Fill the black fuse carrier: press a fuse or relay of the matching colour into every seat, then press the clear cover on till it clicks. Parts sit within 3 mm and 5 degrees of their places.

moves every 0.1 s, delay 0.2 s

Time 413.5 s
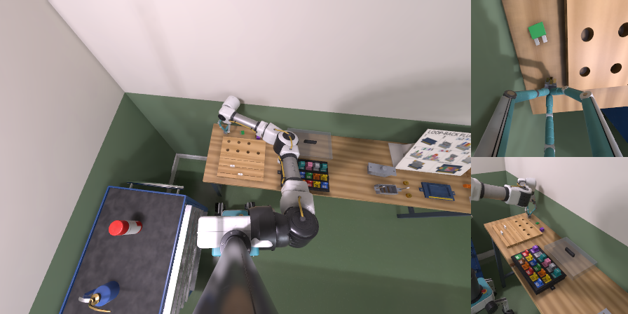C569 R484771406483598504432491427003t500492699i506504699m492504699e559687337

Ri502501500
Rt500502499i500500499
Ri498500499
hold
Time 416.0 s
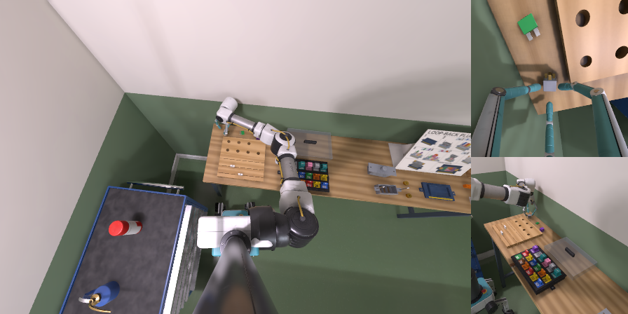C569 R481774407484598506422491438043t500472700i524514699m476514699e556689336

hold
R499499499
hold
Rt500505500i496498500m504498500
R498499499
R498499500t500505500i496498500m504498500
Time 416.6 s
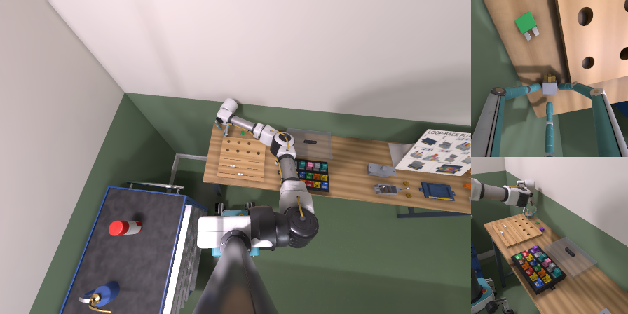C569 R481776407484598507422491438043t500472700i524514699m476514699e556689336

Rt500501500i499499500m501499500
Rt500505499i494497499m505497499
Rm505497499
Ri495497499m505497499
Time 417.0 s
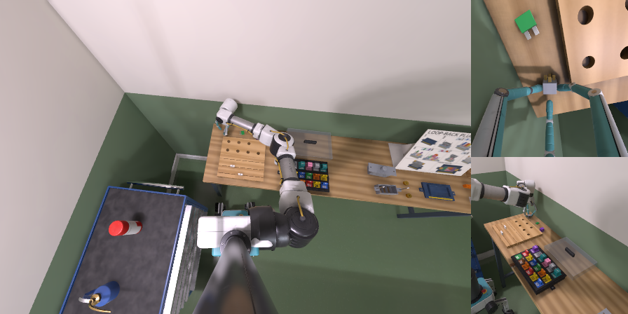C569 R480776407484598506422491438034t500477700i520512699m480512699e555689336

Rt500504499i496495498m503498499
R499497498t500505499
R500488498
R504477496t500504499i497494499
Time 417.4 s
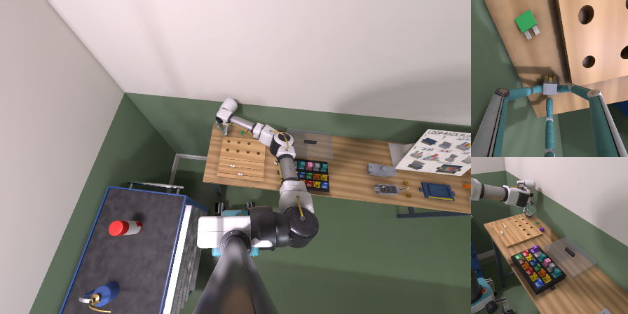C569 R480776407484598506422491438026t500479699i518512699m486508698e555689336

R519468487501499502500
R537467474501497505500e567492493
R557473463501495508500
R568480455501494509500
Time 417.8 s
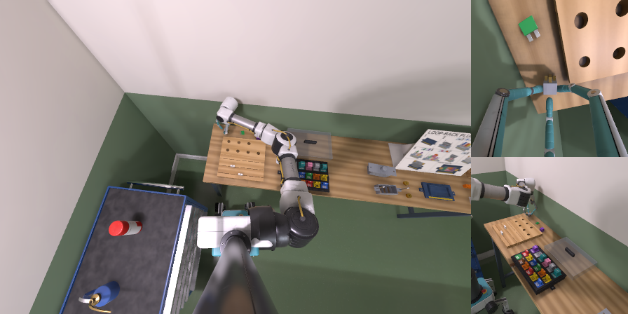C569 R482770406483598507423491437026t500480699i519512699m486508698e559688336

R573487451501494510500
R573490449501494510500
R573490449501493510500
R573490449501493510500
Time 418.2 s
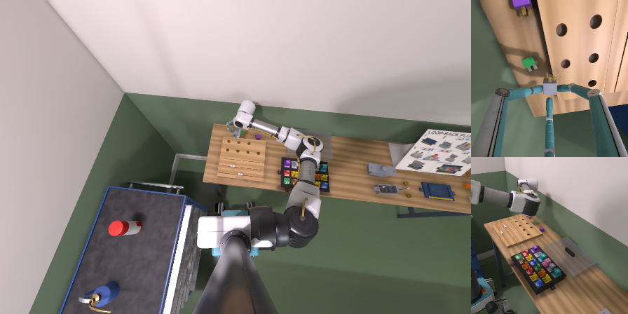C569 R501763393474596508427486433026t500480699i519512699m486508698e590687328

R573490449501493509500e576481433
R573490449502494509500e570475429
R573490450502494510500
R573491450502494510500
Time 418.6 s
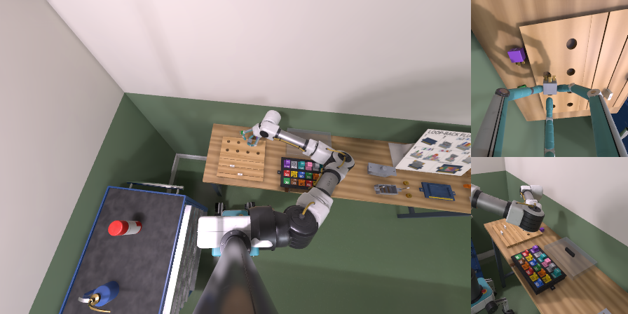C569 R527760375461592507435479427026t500480699i519512699m486508698e622683302

R572491451502494510500
R569494452502494509500
R559501459502495508500
R547511467502496506500
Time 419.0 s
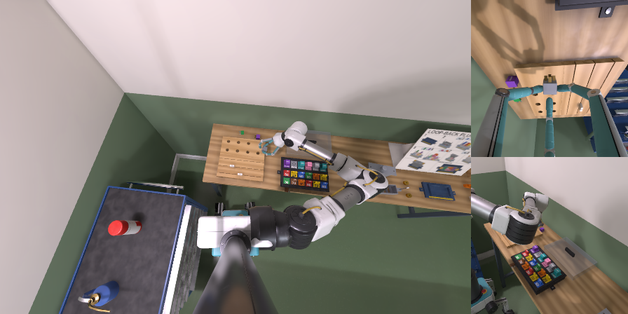C569 R547757361452587507442475423026t500480699i519512699m486508698e635675284

R529520480
R515525489
R504526496
R501525498
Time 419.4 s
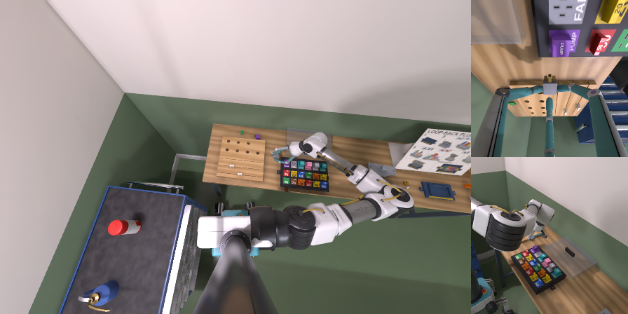C569 R563759350445583507448472420026t500480699i519512699m486508698e642666268

R504519498
R509512497
R509503497500500498500
R506497498500500496500
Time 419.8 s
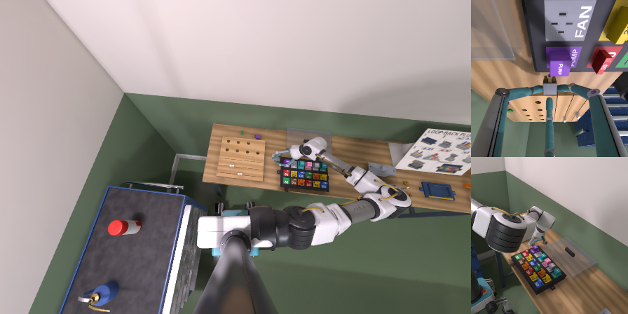C569 R565767349445583507448472419026t500480699i519512699m486508698e641669268

R503492499499500492500
R501489499499500489500
R502486498498500485500
R504485498498500483500
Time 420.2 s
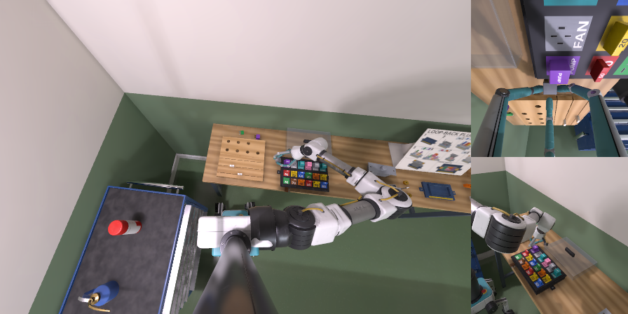C569 R568768348449586506447474419026t500480699i518512699m486508698e642668268

R506486498498500481500
R507489499498500482500
R505492499499500487500
R502494500
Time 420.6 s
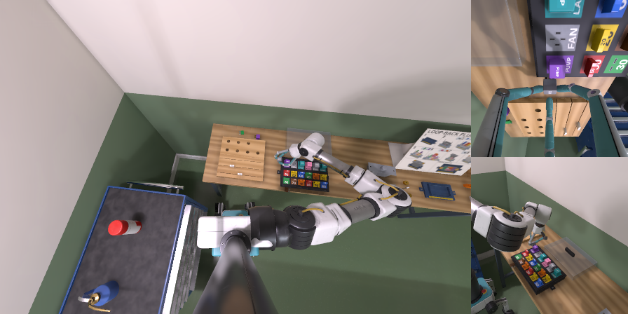C569 R570765348463593504443481420026t500480699i518512699m486508698e641668270

R498489499500500497500
R498481498
R512471495501500504500
R531466490501500509500
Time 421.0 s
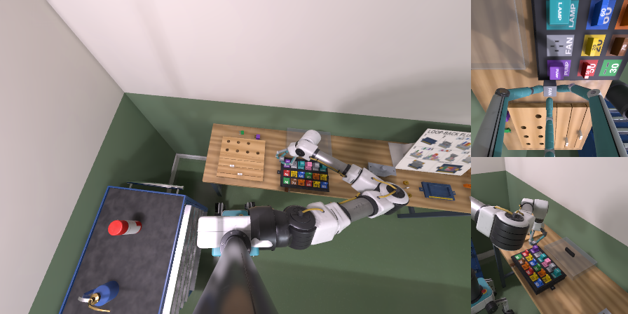C569 R573763348474596503441487420026t500480699i518512699m486508698e641669272

R552470485501500514500
R561480481502500517500
R553496485502500514500
R537509490502500510500
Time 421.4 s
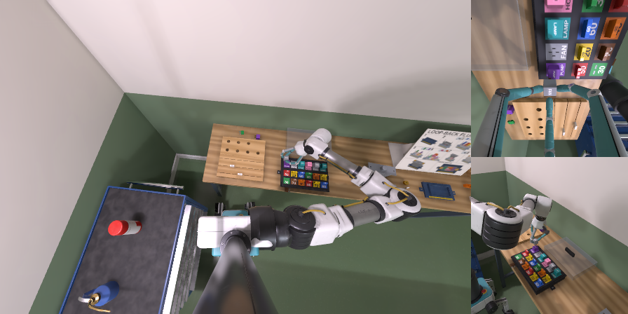C569 R580753346467594504443483420026t500480699i519512699m486508698e644661263

R518518495501500505500
R506520498
R500515498
hold
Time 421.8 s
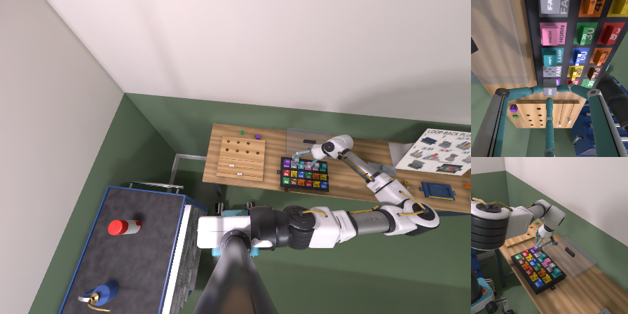C569 R593755342454589506445477420026t500480699i519512699m486508698e644655254

hold
hold
hold
R500501499499500502500
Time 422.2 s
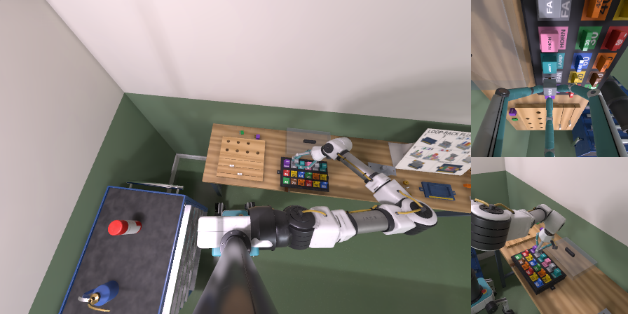C569 R594758342454589506445477420026t500480699i519512699m486508698e644656255

R502503500499501504500
R502505500
R500505500
R498504499500500501500
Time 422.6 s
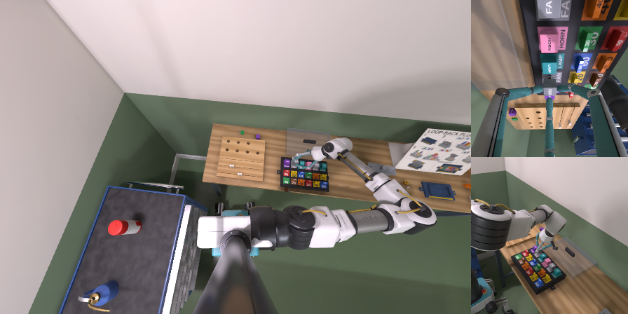C569 R594759342452588505445475420026t500480699i519512699m486508698e644656255

R497503499
R497502499
R497502499
R497502499
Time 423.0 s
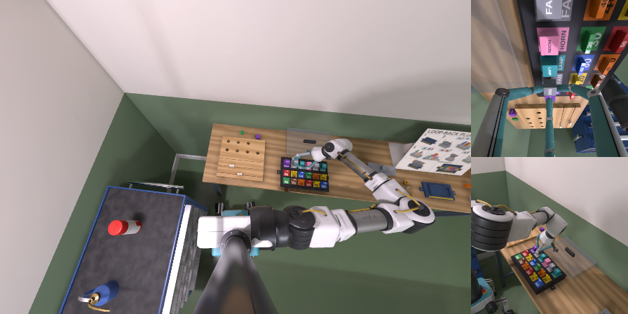C569 R594761342451587505446474420026t500480699i519512699m486508698e644657256

hold
R499502499
R500502499
hold
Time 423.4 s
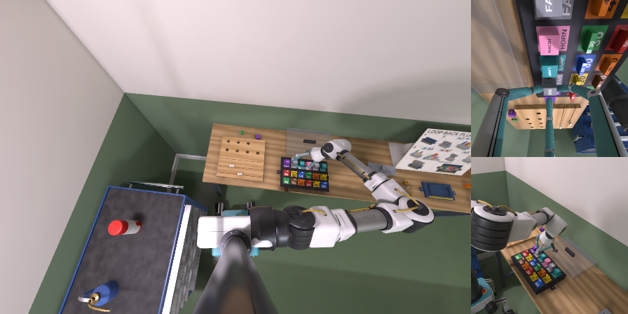C569 R593762342451587505446474420026t500480699i519512699m486508698e644658257

hold
hold
Rt500505499i494492498m503499500
Rt500509498i489488496m508496498
Rt500512497i485486494m511494496
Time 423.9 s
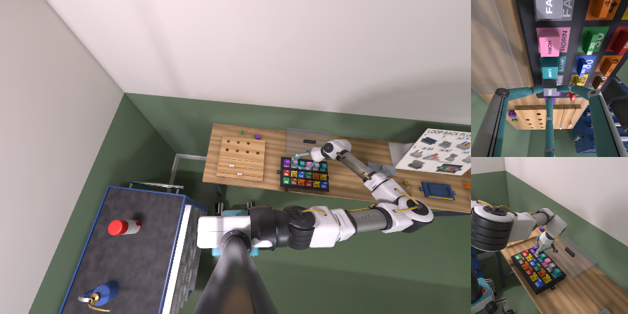C569 R594762342451587506445474420026t500480699i518512699m486508698e644658257

R499501499t500512496
R499503498i486485494
R499505498m507496497
R499507498
R499508498
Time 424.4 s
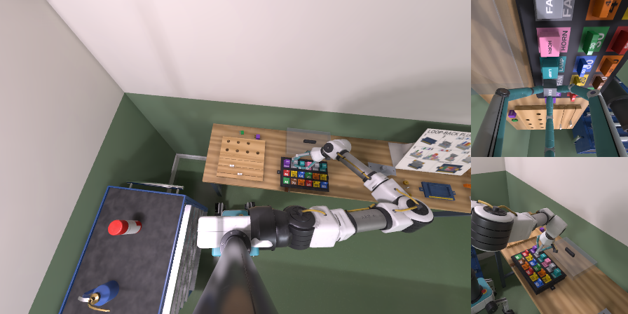C569 R594762342451587506446474420022t500481699i517512699m490506697e644658257

R499508498t500511497i487483494m508495497
R499507498
hold
hold
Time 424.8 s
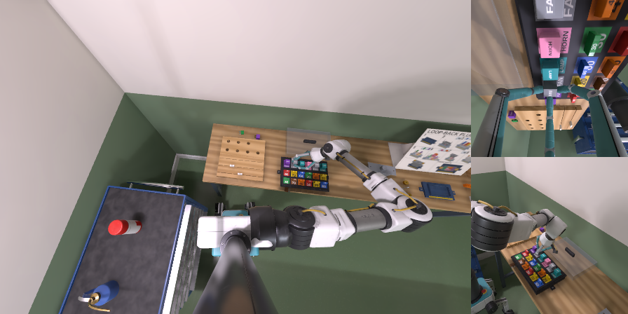C569 R594764343451587506446474420022t500481698i516512699m489507697e645658258

R499504498t500505499i494491498m505498499
R499503498t500499500i500500501m501500500
R499501498i501500500m499500500
R499500498t500498500i501500500m499500500
R499497498i502500500m499500500
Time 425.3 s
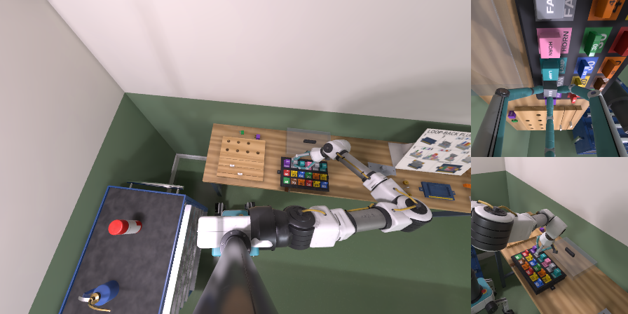C569 R594764343451587506446474420025t500480698i517514699m488508697e645659258

R499496498t500499500i501500500
hold
hold
R498495499500500499500i500499500
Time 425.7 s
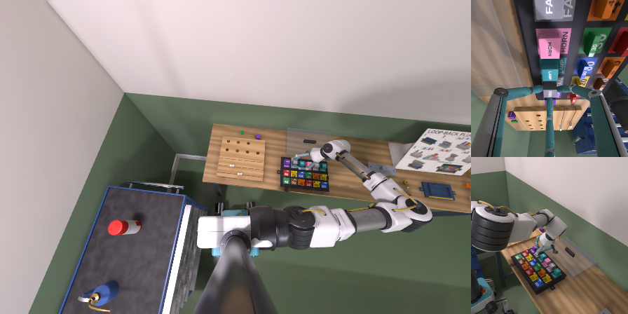C569 R594764342451587505446474420028t500478698i518514699m486508698e644658257

R498492498500500497500
R497488498499500492500
R496486498499500487500
R495486499498499482500
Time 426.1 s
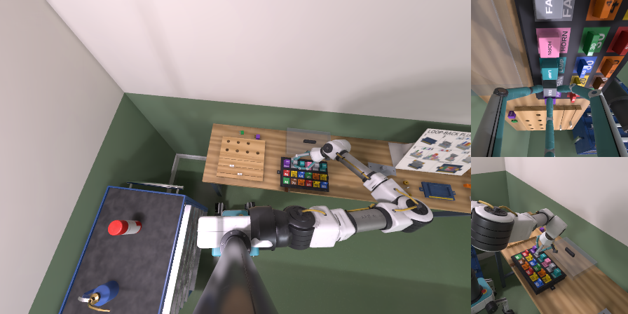C569 R594763342451587505445474420028t500478699i519514699m487508698e644658257

R494488499498499479500
R494492499498499477500m499501500
R494495499499500479500i501499500m495503501
R496497500499500485500t500499500m494503501
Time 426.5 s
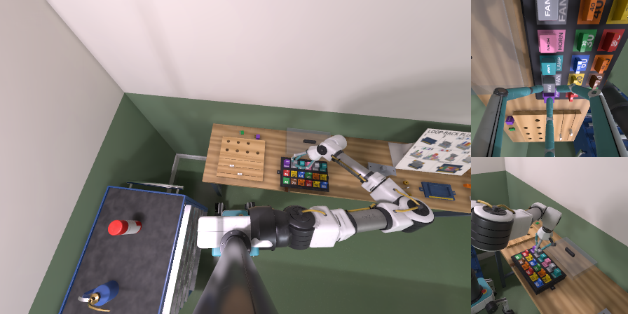C569 R594759342470595503442484420028t500478698i519513699m487508698e644658258

Rt500498501i502499500m495502501
R499499499500500497500m497501501
hold
hold
